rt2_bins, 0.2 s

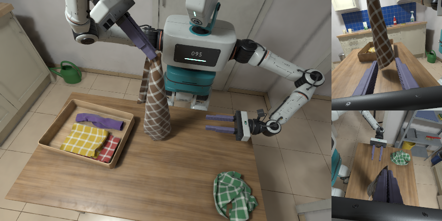R 417 -156 507, 12 68 -72, 99 -8 9, 2. L 396 95 172, -3 -99 -14, -100 3 0, 45. Base. Camera 829 -77 800, -59 -3 -80, -14 99 6

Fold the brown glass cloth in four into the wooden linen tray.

0 118 116 144 138 123 134 255 128 128 128 128 128 128 165 128 128 128
